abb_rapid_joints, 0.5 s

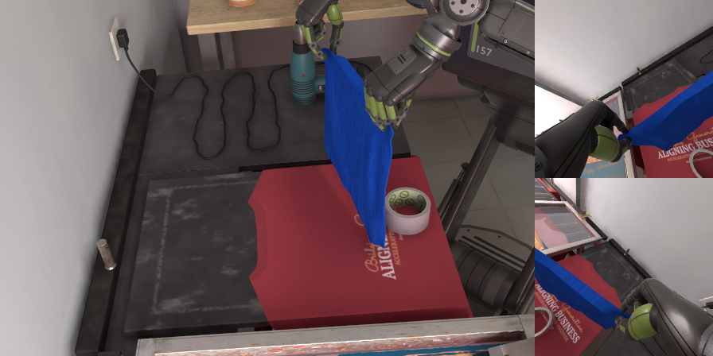R joints 105 67 -63 133 92 -109 91, 349 -251 322, -7 20 -98, 89 -43 -15, 0, tips 16 38 123, 16 57 124, 7 45 62, -10 43 56, -22 42 51. L joints 106 22 -76 94 -96 82 -139, 488 -11 341, -3 2 -100, -84 55 4, 0, tips 15 -40 123, 16 -56 124, 7 -45 63, -10 -43 56, -22 -42 51. Torso joints 396. Camera 1164 428 946, -50 -55 -66, -68 72 -8
T_ROB_R: MoveAbsJ [104.7,67.2,-63.4,132.7,92.3,-108.7,91.4], vmax, fine, tool0;
T_ROB_R: g_MoveTo 0.0;
T_ROB_R: Set_thumb [16.0,38.4,122.9];
T_ROB_R: Set_index [16.1,56.9,124.3];
T_ROB_R: Set_middle [6.7,44.9,62.5];
T_ROB_R: Set_ring [-9.7,42.9,56.0];
T_ROB_R: Set_little [-22.0,41.7,51.0];
T_ROB_L: MoveAbsJ [106.5,21.9,-76.4,93.6,-96.2,82.0,-139.1], vmax, fine, tool0;
T_ROB_L: g_MoveTo 0.0;
T_ROB_L: Set_thumb [15.4,-39.5,123.0];
T_ROB_L: Set_index [16.3,-56.3,124.4];
T_ROB_L: Set_middle [6.9,-44.5,62.7];
T_ROB_L: Set_ring [-10.2,-43.0,56.1];
T_ROB_L: Set_little [-21.9,-41.7,51.1];
Set_torso [395.8];

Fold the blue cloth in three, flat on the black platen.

T_ROB_R: MoveAbsJ [101.3,67.6,-65.7,132.1,86.5,-106.7,88.2], vmax, fine, tool0;
T_ROB_R: Set_thumb [16.9,49.1,119.0];
T_ROB_R: Set_index [17.6,45.9,120.3];
T_ROB_R: Set_middle [6.7,45.0,62.5];
T_ROB_R: Set_ring [-9.9,42.5,56.7];
T_ROB_R: Set_little [-21.7,41.7,51.0];
T_ROB_L: MoveAbsJ [106.3,19.4,-76.5,88.8,-97.3,80.4,-141.3], vmax, fine, tool0;
T_ROB_L: Set_thumb [16.9,-50.0,119.1];
T_ROB_L: Set_index [18.1,-46.5,120.8];
T_ROB_L: Set_middle [6.9,-44.6,63.2];
T_ROB_L: Set_ring [-10.6,-42.4,55.8];
T_ROB_L: Set_little [-21.3,-41.1,51.8];
